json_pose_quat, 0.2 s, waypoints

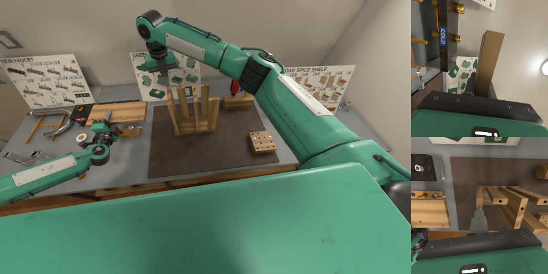R 671 85 310, -1 1 -100, 18 -98 -1, 0. L 615 369 210, 100 -1 -1, 1 -1 100, 18. Base. Head -9 58. Camera 125 -6 707, 52 -8 -85, -15 -99 0
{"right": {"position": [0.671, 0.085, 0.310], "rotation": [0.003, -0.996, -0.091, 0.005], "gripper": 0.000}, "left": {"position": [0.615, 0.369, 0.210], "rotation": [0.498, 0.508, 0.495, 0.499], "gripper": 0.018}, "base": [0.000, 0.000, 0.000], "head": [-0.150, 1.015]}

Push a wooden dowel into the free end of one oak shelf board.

{"right": {"position": [0.671, 0.084, 0.299], "rotation": [0.002, -0.996, -0.088, 0.007]}, "left": {"position": [0.615, 0.369, 0.211], "rotation": [0.500, 0.507, 0.495, 0.499], "gripper": 0.000}}
